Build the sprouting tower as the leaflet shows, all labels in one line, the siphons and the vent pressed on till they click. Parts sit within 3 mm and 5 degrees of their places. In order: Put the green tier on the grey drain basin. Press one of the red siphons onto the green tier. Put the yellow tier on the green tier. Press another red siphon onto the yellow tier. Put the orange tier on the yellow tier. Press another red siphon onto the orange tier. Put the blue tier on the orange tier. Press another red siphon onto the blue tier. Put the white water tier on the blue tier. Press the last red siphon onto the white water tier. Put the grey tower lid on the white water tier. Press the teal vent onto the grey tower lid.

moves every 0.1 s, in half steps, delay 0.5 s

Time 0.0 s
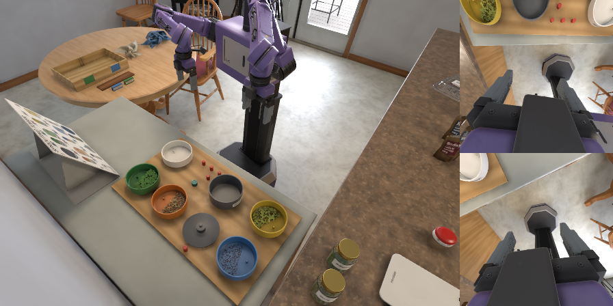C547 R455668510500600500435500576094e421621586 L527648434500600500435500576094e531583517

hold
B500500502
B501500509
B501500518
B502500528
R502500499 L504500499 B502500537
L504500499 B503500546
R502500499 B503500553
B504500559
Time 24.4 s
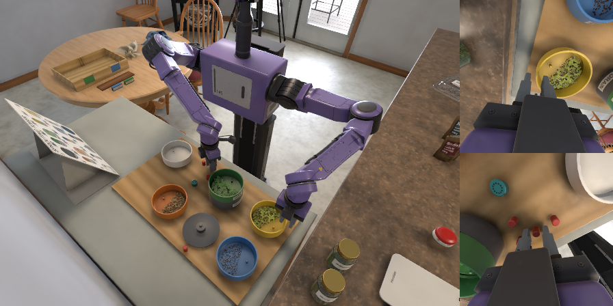C547 R486714426500600500457500590026e438614479 L553701358500600500418500557023e613635416

R500500500500500500474
hold
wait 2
Re488510499
Re470530496
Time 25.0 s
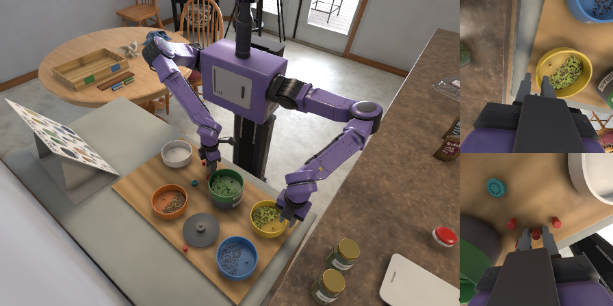C547 R486715426500600500457500590026e438615478 L553700358500600500418500557023e613635416

Re454550494
R500500500e450564495
Re452570495
R500490500e463552500
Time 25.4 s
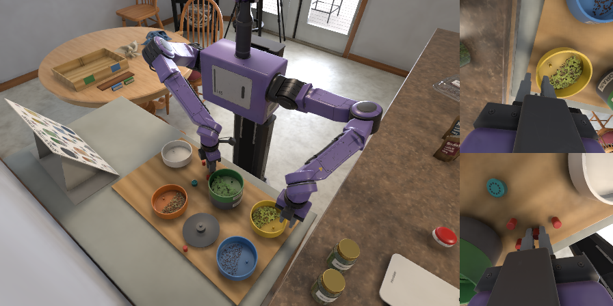C547 R486715426500600500457500590014e438616478 L553700358500600500418500557023e613635416

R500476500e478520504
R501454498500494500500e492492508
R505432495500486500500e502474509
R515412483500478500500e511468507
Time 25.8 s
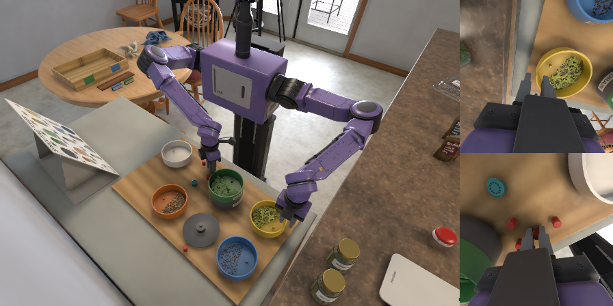C547 R486715426500600500457500590014e429626478 L553701358500600500418500557023e613635416

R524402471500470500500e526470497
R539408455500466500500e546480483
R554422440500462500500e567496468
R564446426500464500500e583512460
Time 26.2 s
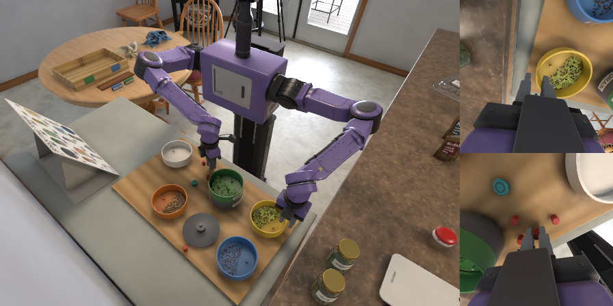C547 R486708426500600500454500589014e426627479 L553701358500600500418500557023e613635416

R569468419500464500500e597528456
R567490423498468499500e598538458
R558506433498472499500e589542468
R542514453498478501500e568538479
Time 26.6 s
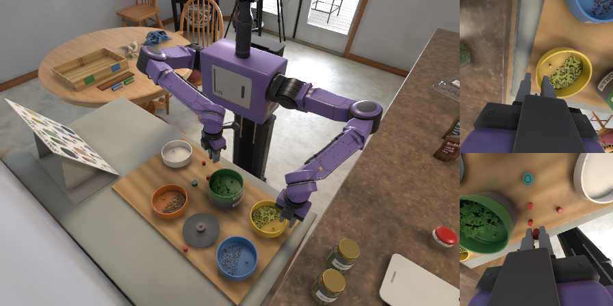C547 R492692418500600500437500578014e433623477 L553700358500600500418501557023e613635416

R524516471498486501500e543532487
R512514485498492499500e519526493
R504510493498496499500e505520495
R501506496e501512498
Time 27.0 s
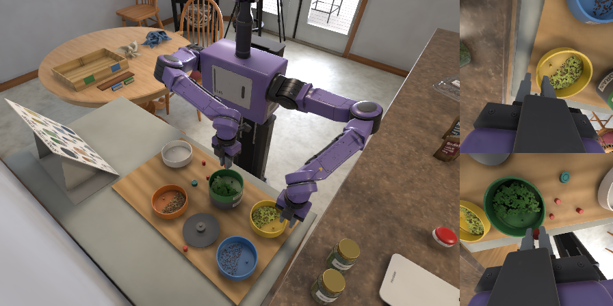C547 R504688404500600501422499563014e451629469 L553701358500600500418500557023e613635416

Re498508499
R500502500
hold
hold
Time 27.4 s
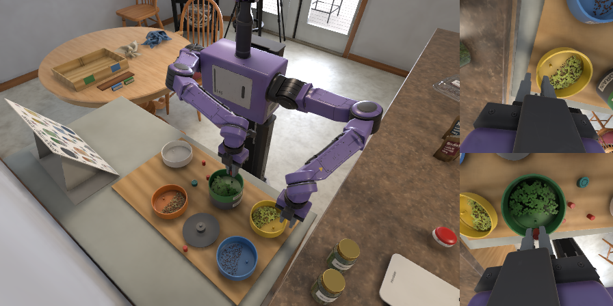C547 R507690400500600500418500557014e456634467 L553700358500600500418500557023e613635416

hold
R500516500 L498512499
R498530501 L498526501
R499544502 L498540501
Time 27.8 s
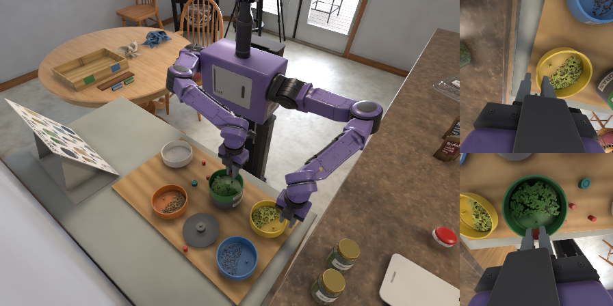C547 R507691400500600500418500557014e456635467 L553700358500600500418500557023e613635416

R498544499 L500542500
R500538500 L500538500
R500528500 L500530500
R499516502 L499518502
hold
